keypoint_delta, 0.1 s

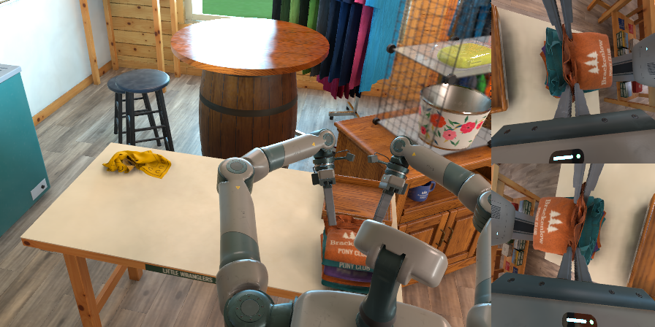R 428 930 1069, -33 81 -49, 14 55 82, 7. L 295 932 1090, 15 81 -57, -13 -55 -82, 8. Base. Camera 1045, 1 55 83, 100 -2 0

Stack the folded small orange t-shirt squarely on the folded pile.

R500504502501503504499498497 L501502501500505506498499499 B500500500
